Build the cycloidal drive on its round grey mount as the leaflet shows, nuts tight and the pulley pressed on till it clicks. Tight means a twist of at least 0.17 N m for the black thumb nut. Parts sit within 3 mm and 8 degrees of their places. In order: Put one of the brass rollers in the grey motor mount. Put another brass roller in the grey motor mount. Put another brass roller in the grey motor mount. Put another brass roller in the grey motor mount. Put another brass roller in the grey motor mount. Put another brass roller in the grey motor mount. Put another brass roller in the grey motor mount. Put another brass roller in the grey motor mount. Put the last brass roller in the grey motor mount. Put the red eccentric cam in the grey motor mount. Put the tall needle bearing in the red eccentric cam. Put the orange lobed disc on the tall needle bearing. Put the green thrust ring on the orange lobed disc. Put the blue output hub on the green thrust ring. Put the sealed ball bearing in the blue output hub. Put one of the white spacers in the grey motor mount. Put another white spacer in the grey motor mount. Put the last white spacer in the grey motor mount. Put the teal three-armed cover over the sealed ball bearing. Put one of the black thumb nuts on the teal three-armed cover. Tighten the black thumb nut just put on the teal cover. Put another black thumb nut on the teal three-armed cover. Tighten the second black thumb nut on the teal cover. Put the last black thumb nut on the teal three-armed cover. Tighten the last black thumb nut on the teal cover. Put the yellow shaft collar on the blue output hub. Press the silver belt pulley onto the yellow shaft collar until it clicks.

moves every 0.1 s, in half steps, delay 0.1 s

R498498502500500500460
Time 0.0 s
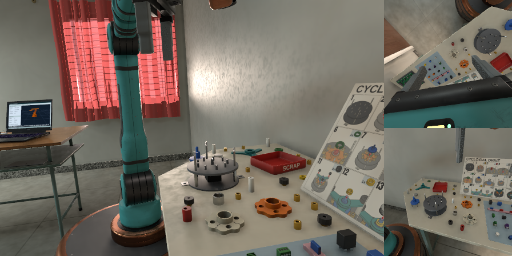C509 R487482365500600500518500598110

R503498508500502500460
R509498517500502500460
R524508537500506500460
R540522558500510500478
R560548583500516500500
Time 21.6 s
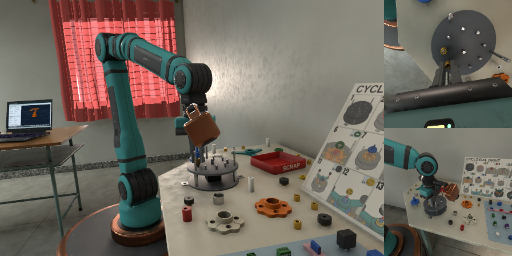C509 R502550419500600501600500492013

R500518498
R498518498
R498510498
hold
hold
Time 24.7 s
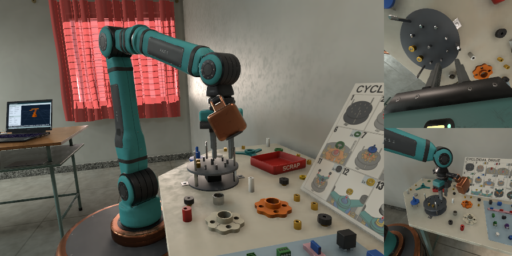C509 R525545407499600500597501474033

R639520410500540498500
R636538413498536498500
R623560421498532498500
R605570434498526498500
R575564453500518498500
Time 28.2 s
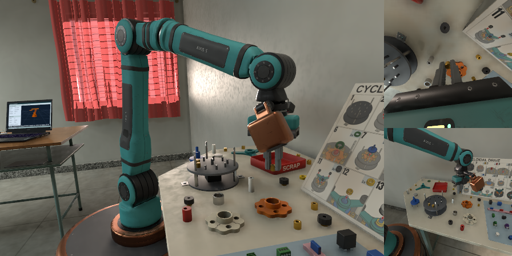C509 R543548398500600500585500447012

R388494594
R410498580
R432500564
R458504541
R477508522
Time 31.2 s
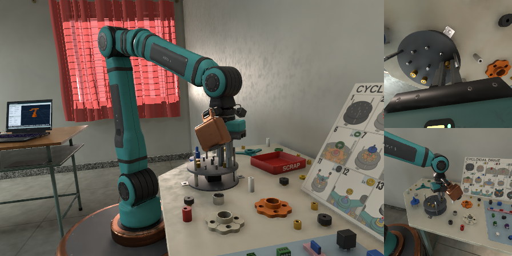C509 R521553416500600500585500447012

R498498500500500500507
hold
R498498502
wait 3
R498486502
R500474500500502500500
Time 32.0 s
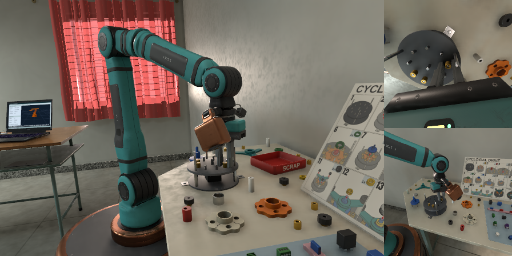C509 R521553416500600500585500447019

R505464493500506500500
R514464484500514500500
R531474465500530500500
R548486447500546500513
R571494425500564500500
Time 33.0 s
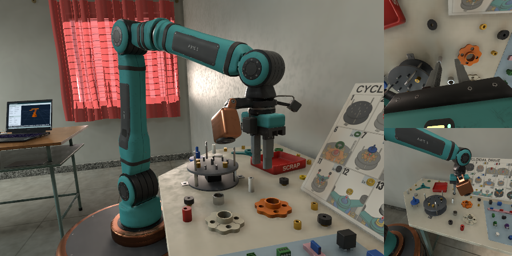C509 R546548391499600500524501403032

R595548411498580498500
R579562426500568500500
R556560448500550500500
R537544466500532498500
R517522483498516498500
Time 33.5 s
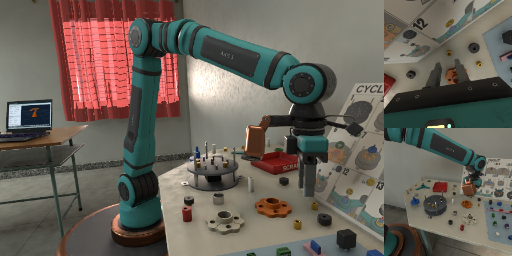C509 R562559376499600500478500402032

hold
R500500500
R500498502
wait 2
R498506502
R498518502
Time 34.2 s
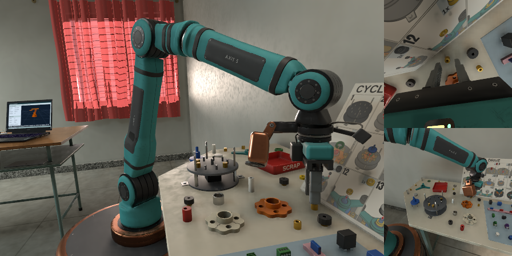C509 R563561375500600500476500403032

R498526502
R498526502
R498516502
R498508502
hold
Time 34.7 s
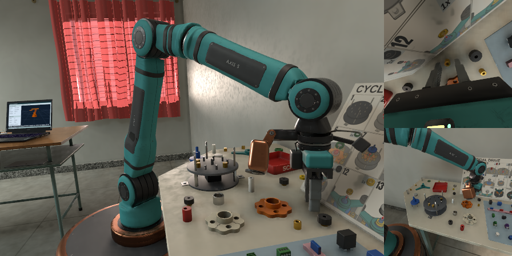C509 R563565375500600500476500403032

R498498502502502500467
hold
hold
hold
hold
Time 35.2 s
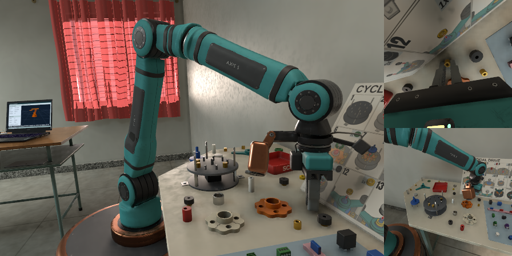C509 R563566375500600501475501403012

hold
R496484503
R493468505500498500500
R478438516500494500500
R460416531500488500500
R432410552500478500500
R406420570500470500500
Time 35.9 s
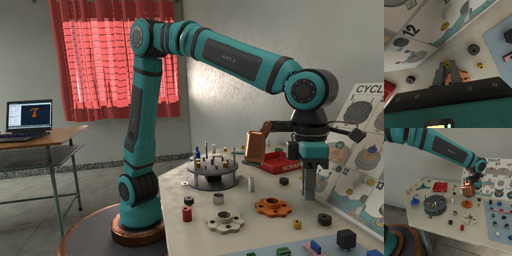C509 R559556378500600501479501402012

R384446586500460500500
R374470596500452500500
R367488601500446500500
R365496601500446500500
R372496596498452500500
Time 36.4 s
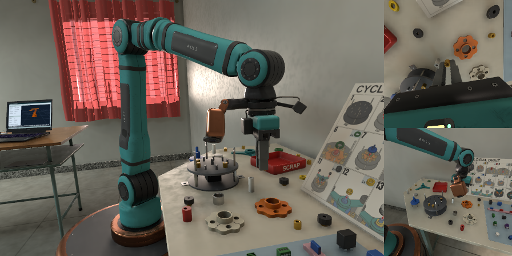C509 R535547396500600500511500401012

R386498586498460502500
R412498567500470502500
R437500549500480502500
R462500529
R480502513500494500500
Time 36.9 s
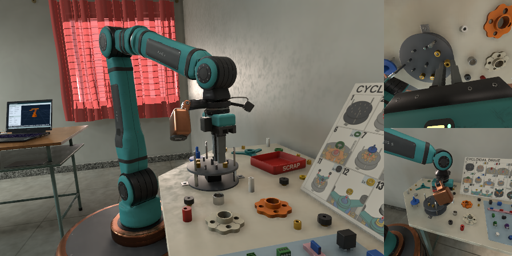C509 R515548411500600500535500406012

R493502505500498500500
hold
hold
hold
hold
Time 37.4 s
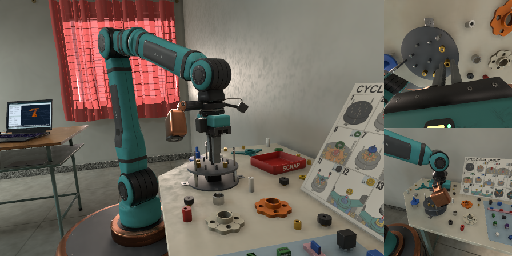C509 R513548412500600500536500407012

R498502502
R498506502
R498508502
R498508500
R498506498
R498504498
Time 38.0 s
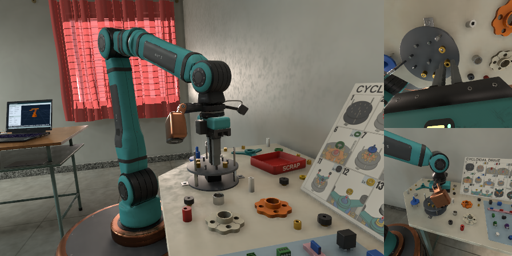C509 R513550412500600500536500407012

R496502501
R496502503
R496504503
R498508502
R498512500
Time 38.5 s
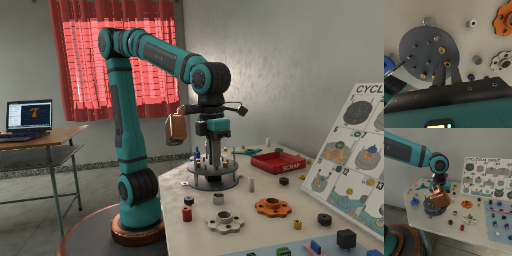C509 R513551412500600500536500407012

R498514500
R498510500
hold
hold
hold
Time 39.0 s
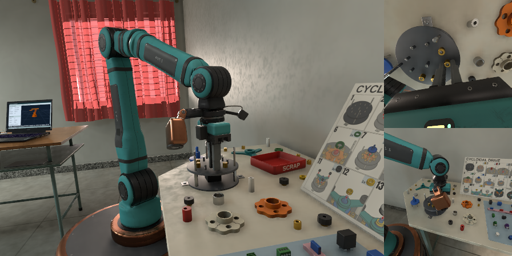C509 R513553412500600500536500407012

R498498502500500500510
R498498502500500500507
hold
hold
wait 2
R498486500
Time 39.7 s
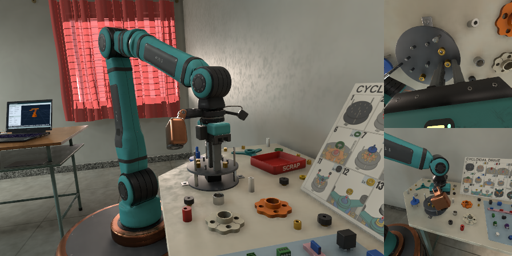C509 R513553412500600500536500407019

R500472500
R505464491500496500500
R513466480500490500500
R527476455500478500500
R544486432500466500513
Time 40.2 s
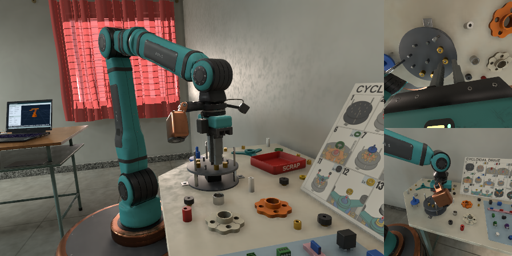C509 R515548409500600500541500409019

R561494405500450500500
R574500384500440500500
R582500369500430500500
R585502364500426498500
R585512362498426498500
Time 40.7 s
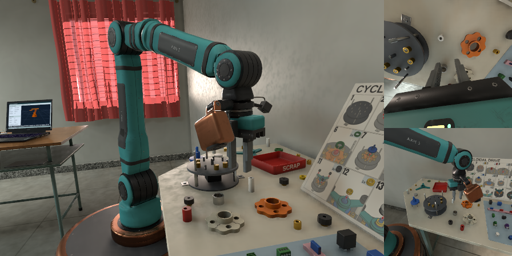C509 R530547385499600501575501434032

R583528367498428498500
R575548380498438498500
R565564400498448498500
R545560428498464498500
R529544453498476498500
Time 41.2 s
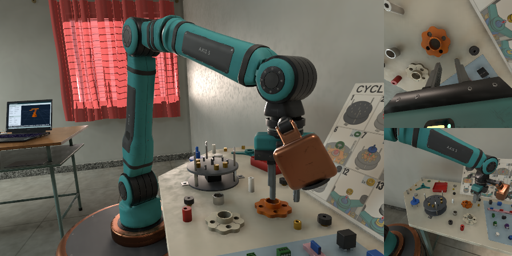C509 R546557361499600501596501472032

R514522475
hold
hold
R500498502500500500500
hold
hold
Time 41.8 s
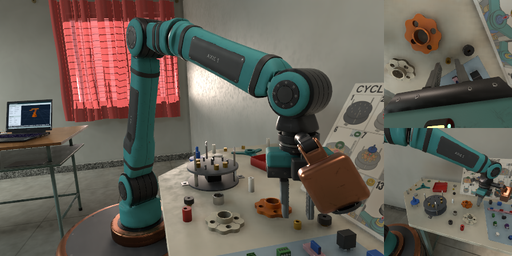C509 R548560358500600500597500477032

hold
R498506502
R498516502
R498526502
R498526502
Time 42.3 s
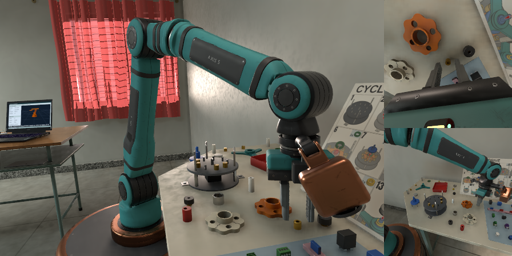C509 R548563358500600500597500477032

R498518502
hold
hold
R498496500500500500467
hold
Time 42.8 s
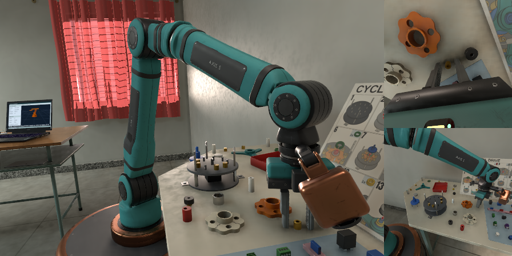C509 R548566358500600500597500477029

hold
hold
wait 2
R499484504
R495468507500498500500
R485438519500492500500
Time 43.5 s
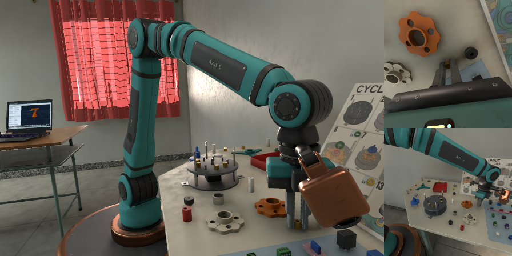C509 R548564358500600500597500478012

R473416535500484500500
R455410560500474500500
R439420583500464500500
R424448606500450500500
R414470620500440500500
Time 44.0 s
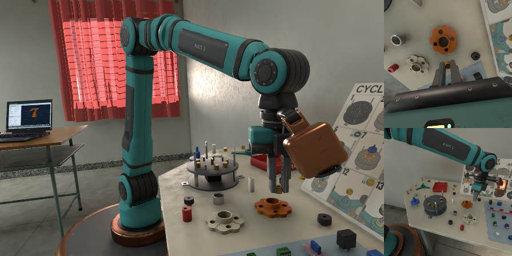C509 R538549371500600500600500498012

R409488626500434500500
R406494629500430500500
R406496629502432500500
R407498627502434500500
R414498618502442500500
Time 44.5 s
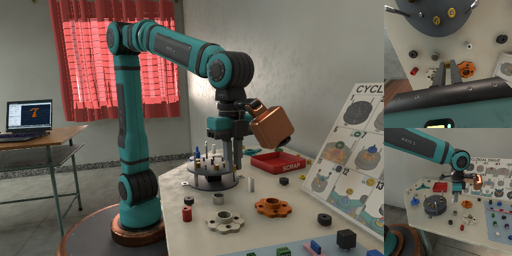C509 R519547397500600500589500545012

R424498604500450500500
R442498580500464500500
R459498557500474500500
R475502533
R486502516
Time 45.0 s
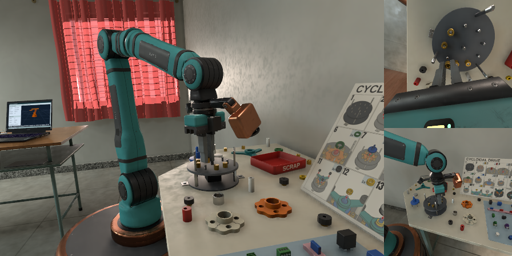C509 R507547413500600500574500568012

R495504507
hold
hold
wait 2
R498500500500498500500
R498504500
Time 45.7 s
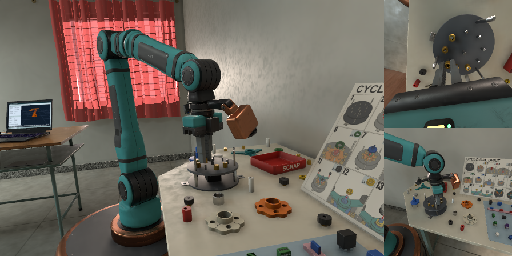C509 R507548414500600500573500568012

R498508500
R500510500
hold
R502504502
R500502500
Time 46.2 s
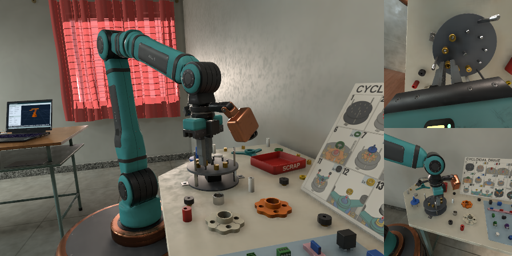C509 R507550414500600500573500568012

R500504498
R498508498
R498512500
R498512500
R498512500
R500510500
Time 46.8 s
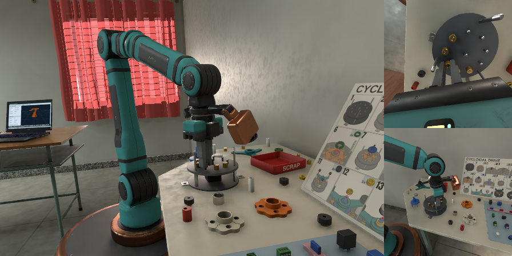C509 R507552413500600500573500568012

hold
hold
hold
R498498500500500500500
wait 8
R498498500500500500510
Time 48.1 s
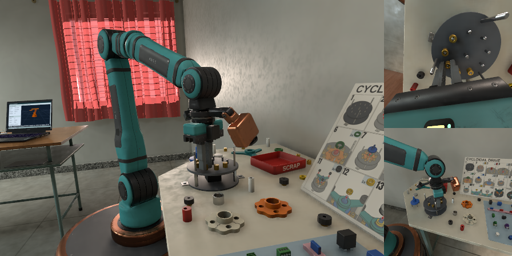C509 R507553413500600500573500568012

R498498500500500500507
hold
hold
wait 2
R498486502
R499468504
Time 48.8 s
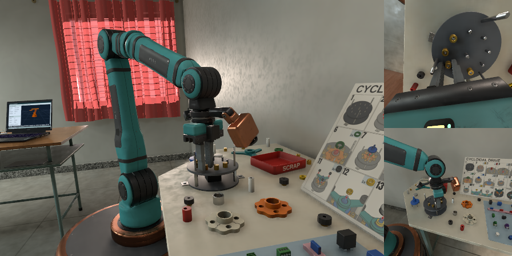C509 R507553413500600501573500568019

R502438512500498500500
R507416527500496500500
R515410554500492500500
R522422586500488500513
R531446616500482500500
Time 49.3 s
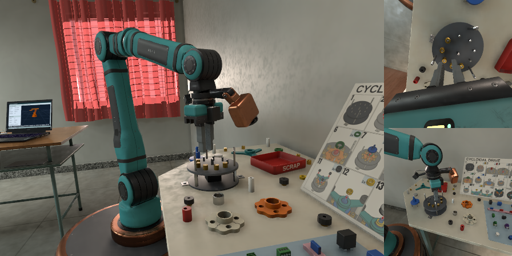C509 R509538421500600500570500571021

R537472640500476500500
R541488651502472500500
R544496655502468498500
R543500653502464498500
R543504651502462498500
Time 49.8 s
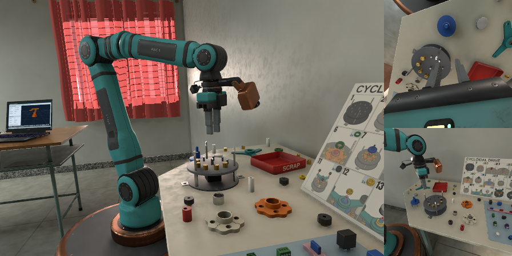C509 R518534451499600499554501584032

R541516649502460500500
R541532647502462500500
R541556649504466499500
R543582649504470499500
R540598645504474499500
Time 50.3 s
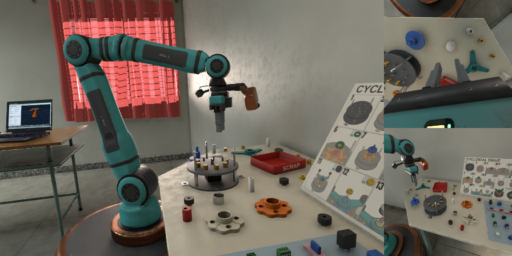C509 R527542482499600499531501595032

R536602632502478498500
R528588609502484498500
R521566578502490498500
R512542549504494499500
R506522523
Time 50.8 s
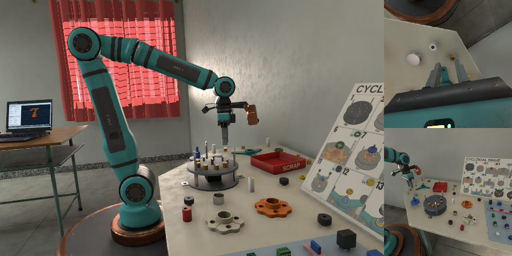C509 R533559503500600499519501598032

hold
hold
hold
R498502500
R496508503
R494518503
